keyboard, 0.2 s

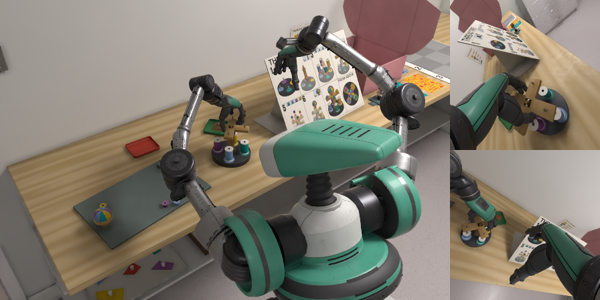R 193 638 1212, 0 100 0, -42 0 91, 96, tips 15 -12 123, 21 106 124, 4 106 125, -13 107 122, -28 104 102. L 18 829 1230, 1 100 1, -81 1 -59, 51, tips 15 -14 125, 23 -79 126, 7 -80 125, -10 -43 56, -22 -42 51. Base. Camera 960, 0 61 80, 100 1 0

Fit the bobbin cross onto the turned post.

L> f5 x15
